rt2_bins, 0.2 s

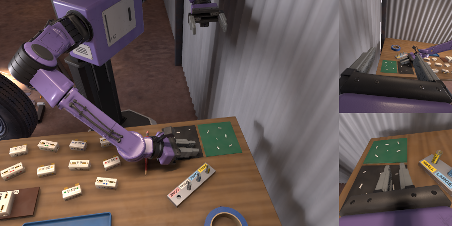R 619 -314 20, 61 67 -42, 74 -68 0, 22. L 519 -8 273, 56 -83 -7, -83 -55 -4, 94. Camera 806 -788 707, -34 60 -72, 87 49 -1

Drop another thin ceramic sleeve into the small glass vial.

0 128 128 128 128 128 128 194 128 128 128 128 128 128 0
